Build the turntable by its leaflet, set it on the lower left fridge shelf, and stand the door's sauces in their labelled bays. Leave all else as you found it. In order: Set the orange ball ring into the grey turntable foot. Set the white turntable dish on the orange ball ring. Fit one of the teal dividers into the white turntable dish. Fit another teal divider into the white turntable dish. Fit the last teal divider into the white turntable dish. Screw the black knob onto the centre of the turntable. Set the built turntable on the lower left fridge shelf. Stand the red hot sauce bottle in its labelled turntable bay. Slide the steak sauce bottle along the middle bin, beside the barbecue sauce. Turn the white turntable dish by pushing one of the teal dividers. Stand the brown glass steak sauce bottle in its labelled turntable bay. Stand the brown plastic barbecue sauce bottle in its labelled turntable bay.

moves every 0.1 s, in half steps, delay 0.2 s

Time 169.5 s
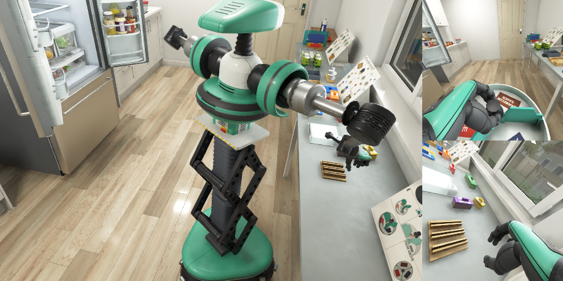C536 R663704490515598508587483547029t515525624i523569625m507569626r490540566l478539560e613604415 L544692651549584524523514404023t515472624i523433624m506436624r490457556l478458551e458605620

B500500509
B500500517
B500500526
B500500535
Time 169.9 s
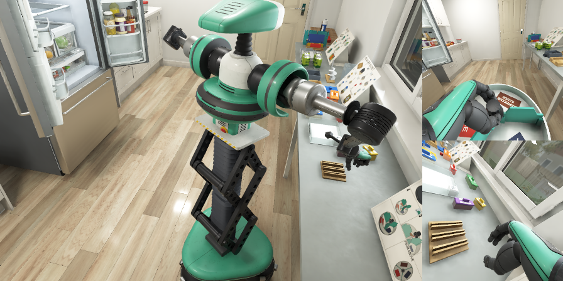C536 R663704492515598508586483548029t515525624i523569625m507569626r490540566l478539560e614604416 L542692651548584524524514404023t515472624i523433624m506436624r490457556l478458551e456605619

B500500543
B500500550
B500500558
B500500564
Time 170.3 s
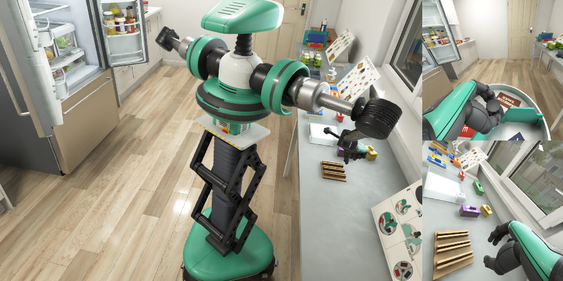C536 R665704505514598510581483556029t515525624i523569625m507569626r490540566l478539560e624604425 L529692652546584529534514407023t515472624i523433624m506436624r490457556l478458551e446605611

B500500570
B500500574
B500500578
B500500580
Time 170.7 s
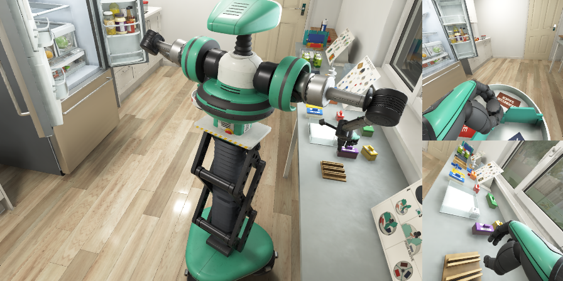C536 R665704530512598512569483570029t515525624i523569625m507569626r490540566l478539560e639604444 L503692649540584537550514415023t515472624i523433624m506436624r490457556l478458551e430605594

B500500582
B500500583
B500500583
B500500582
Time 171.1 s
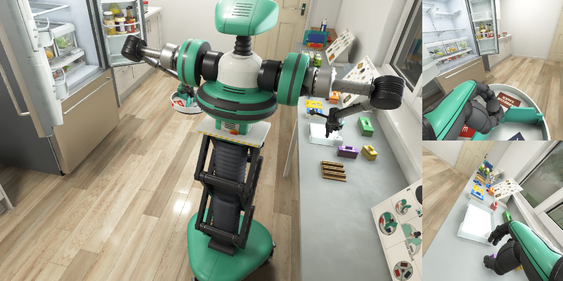C536 R657704561509598515550483585029t515525624i523569625m507569626r490540566l478539560e653604471 L472692638530584545569514429023t515472624i523433624m506436624r490457556l478458551e414605567

B500500579
B500500576
B500500571
B500500566
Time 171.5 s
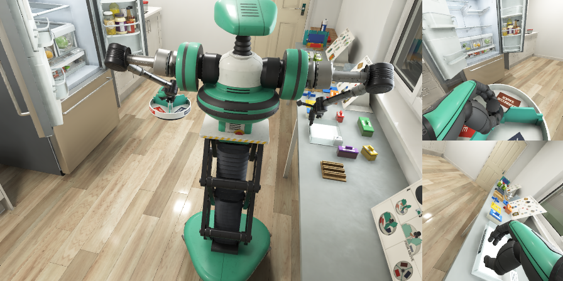C536 R642704590505598516528483594029t515525624i523569625m507569626r490540566l478539560e660604502 L444692620518584551584514448023t515472624i523433624m506436624r490457556l478458551e405605537

B500500560
B500500553
B500500546
B500500538
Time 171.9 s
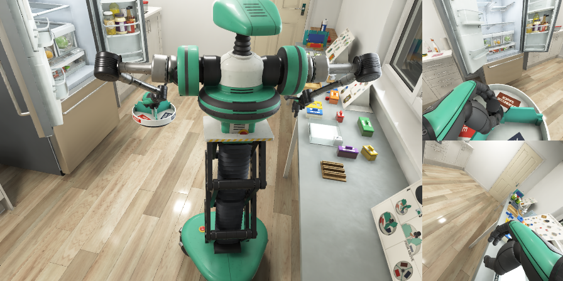C536 R625704610502598517509483598029t515525624i523569625m507569626r490540566l478539560e660604527 L425692600507584553593514466023t515472624i523433624m506436624r490457556l478458551e403605512

B500500529
B500500520
B500500511
hold
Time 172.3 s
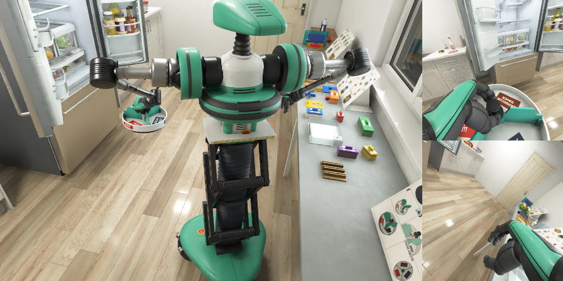C536 R614704621500598517497483598029t515525624i523569625m507569626r490540566l478539560e658604542 L416692587501584554596514477023t515472624i523433624m506436624r490457556l478458551e405605497

hold
hold
hold
hold
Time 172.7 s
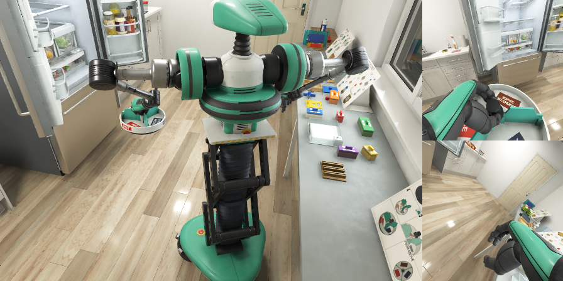C536 R612704622499598517496483598029t515525624i523569625m507569626r490540566l478539560e657604545 L415692585500584554597514479023t515472624i523433624m506436624r490457556l478458551e405605494

hold
L506494501
L515496507500504500500
L528498517500508500500
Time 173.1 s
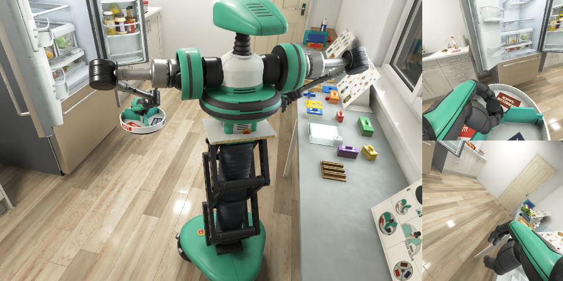C536 R612704622499598517496483598029t515525624i523569625m507569626r490540566l478539560e657604545 L415692585500584554597514479023t515472624i523433624m506436624r490457556l478458551e405605494

L544498526500512500500
L557496534500516500500
L566494540500518500500
L573492542501520502500e510574508
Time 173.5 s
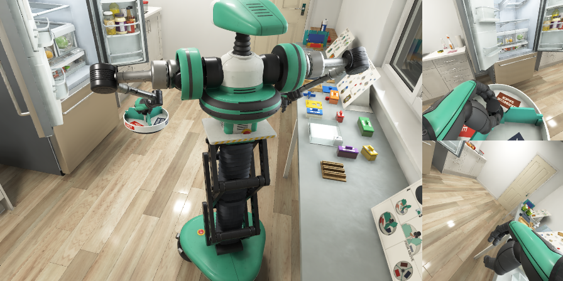C536 R612704622499598517496483598029t515525624i523569625m507569626r490540566l478539560e657604545 L420692589503584554596513474023t515472624i523433624m506436624r490457556l478458551e405610495

L575486546501520502500e517586503
L574482544500518500500e523590506
L570472546502518499500e533590509
L563466542502516499500e541590506
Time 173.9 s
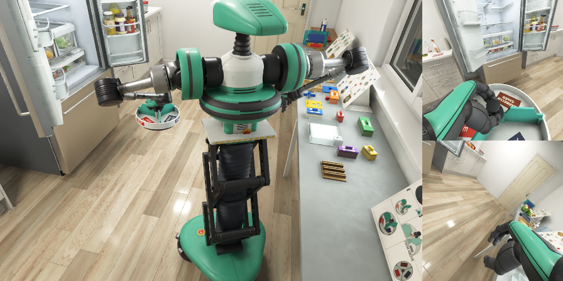C536 R612705622499598517496483598029t515525624i523569625m507569626r490540566l478539560e657604545 L435692598510584553591514461023t515472624i523433624m506436624r490457556l478458551e407626497

L544458540503510501500e550592502
L516456530e559590494
L483462514500496500500e565582478
L451476492500490500500e571570461
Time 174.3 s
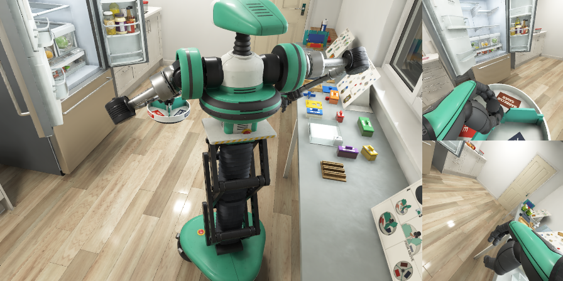C536 R612704622499598517496483598029t515525624i523569625m507569626r490540566l478539560e657604545 L448685608515584552586514452023t515472624i523433624m506436624r490457556l478458551e415646498

L431492474503484501500e575558446
L422504457503480501500e580550440
L421512445501480502500e584540438
L427518439501480502500e584530442
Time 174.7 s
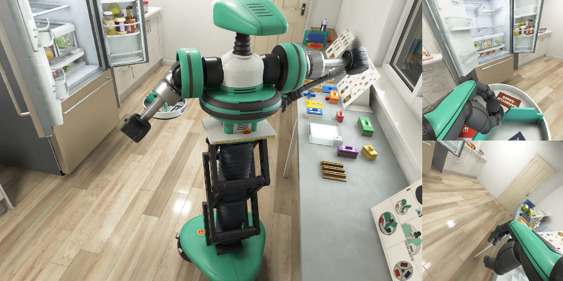C536 R612705622499598517496483598029t515525624i523569625m507569626r490540566l478539560e657604545 L440682608513584553589513457023t515472624i523433624m506436624r490457556l478458551e430661490

L437520439501482502500e577520450
L446518442501484502500e568512458
L457516447501486502500e560508467
L468512457501490502500e548504474
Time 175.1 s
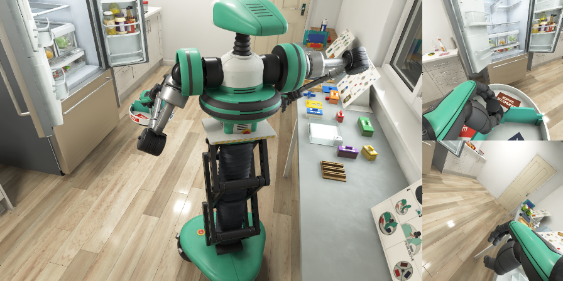C536 R612704622499598517496483598029t515525624i523569625m507569626r490540566l478539560e657604545 L423687595505584554595513470023t515472624i523433624m506436624r490457556l478458551e447668478

L480508467501494502500e534500482
L489500481500496500500
L496496491
hold
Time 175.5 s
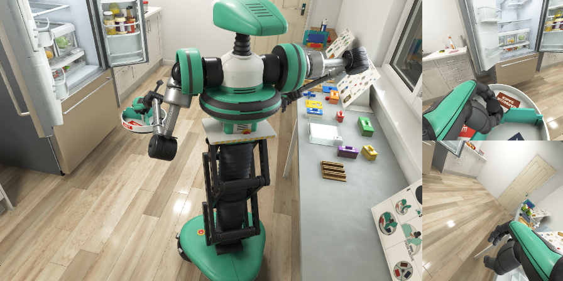C536 R612704622499598517496483598029t515525624i523569625m507569626r490540566l478539560e657604545 L415691586501584554597514478023t515472624i523433624m506436624r490457556l478458551e458669471

hold
hold
hold
hold
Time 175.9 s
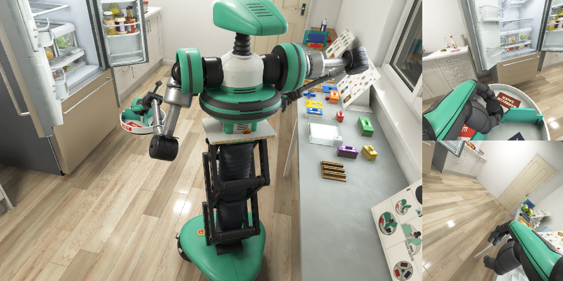C536 R612704622499598517496483598029t515525624i523569625m507569626r490540566l478539560e657604545 L415692585501584554597513479023t515472624i523433624m506436624r490457556l478458551e458669471

hold
hold
hold
hold
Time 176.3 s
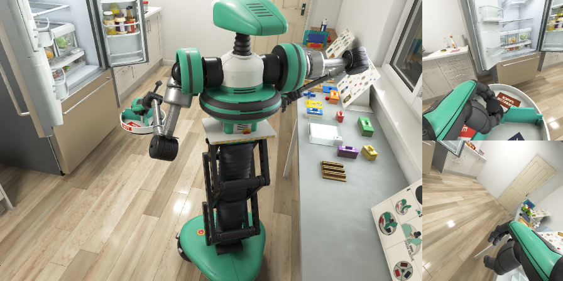C536 R612704622499598517496483598029t515525624i523569625m507569626r490540566l478539560e657604545 L415692585501584554597513479023t515472624i523433624m506436624r490457556l478458551e458669471

hold
hold
hold
hold
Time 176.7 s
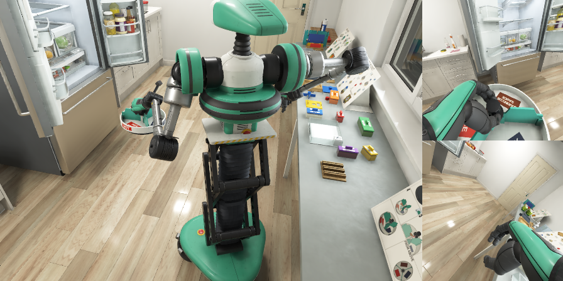C536 R612704622499598517496483598029t515525624i523569625m507569626r490540566l478539560e657604545 L415692585501584554597513479023t515472624i523433624m506436624r490457556l478458551e458669471

hold
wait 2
B501500500
B503501501
B506501501
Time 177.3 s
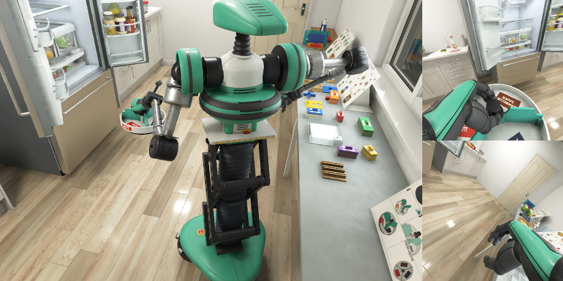C536 R612704622499598517496483598029t515525624i523569625m507569626r490540566l478539560e657604545 L415692585501584554597513479023t515472624i523433624m506436624r490457556l478458551e458669471

B509501501
B511502501
B513503502
B515503502
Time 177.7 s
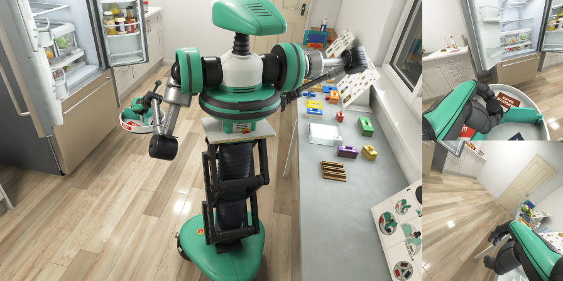C536 R611704624499598518495482598029t515525624i523569625m507569626r490540566l478539560e656604547 L414691587500584554597513479023t515472624i523433624m506436624r490457556l478458551e458669473

B518503502
B520504502
B522504503
B524505503
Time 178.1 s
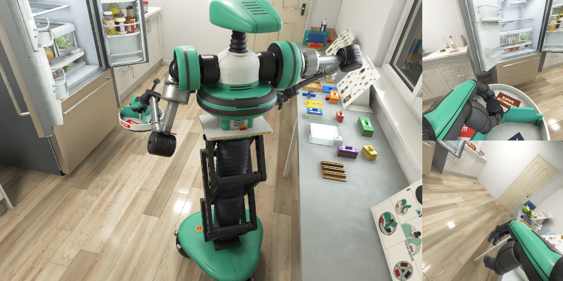C536 R607704631499598517495483598029t515525624i523569625m507569626r490540566l478539560e653604554 L411691592500584554597513479023t515472624i523433624m506436624r490457556l478458551e455669479

B527505504
B529506504
B531506504
B533506504
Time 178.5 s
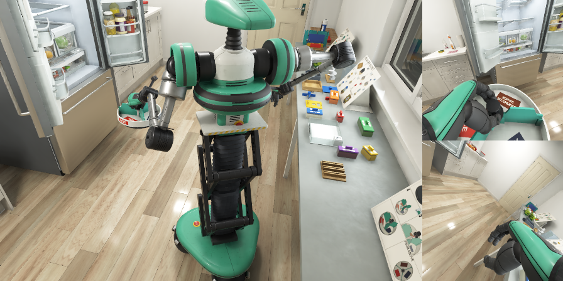C536 R602704641499598517494483598029t515525624i523569625m507569626r490540566l478539560e649604564 L406691601500584554597513480023t515472624i523433624m506436624r490457556l478458551e451669487

B535506504
B536507504
B538507505
B540508505
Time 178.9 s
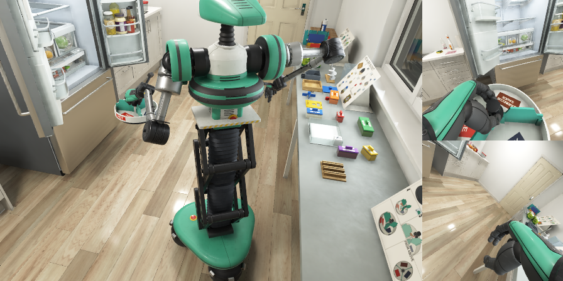C536 R595704655499598517493483598029t515525624i523569625m507569626r490540566l478539560e642604579 L399691612499584554597513481023t515472624i523433624m506436624r490457556l478458551e446669500

B541508505
B543508506
B544508506
B546509506
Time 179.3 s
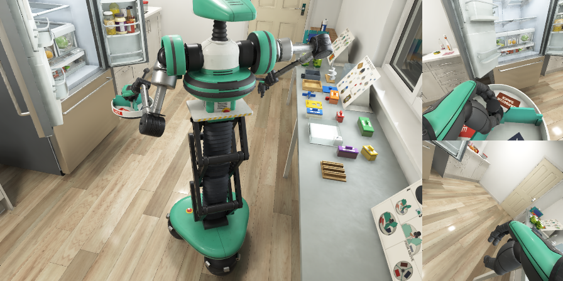C536 R586704672499598517491483598029t515525624i523569625m507569626r490540566l478539560e634604596 L391691626498584554598513483023t515472624i523433624m506436624r490457556l478458551e439669514

B547509506
B548509506
B549510506
B550510506
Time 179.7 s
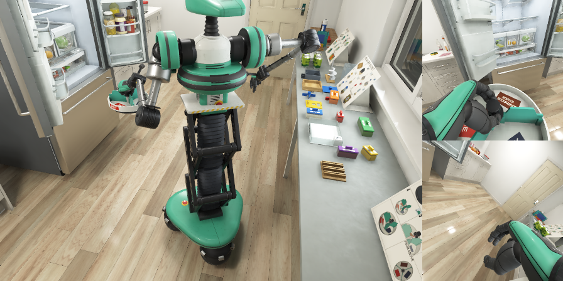C536 R575704691498598517489483598029t515525624i523569625m507569626r490540566l478539560e625604616 L381691642497584554598513485023t515472624i523433624m506436624r490457556l478458551e431669531

B551510507
B551510507
B552510507
B552510506
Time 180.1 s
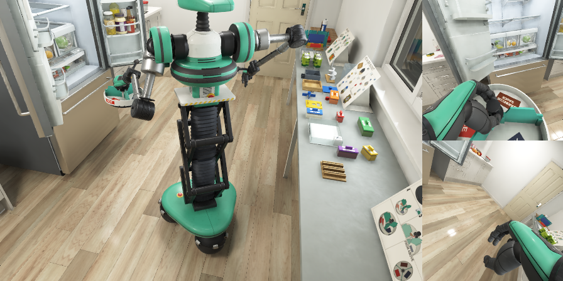C536 R563704712498598517488483598029t515525624i523569625m507569626r490540566l478539560e614604638 L369692659496584554598513486023t515472624i523433624m506436624r490457556l478458551e422669549

B553510507
B553510507
B553510507
B553510506
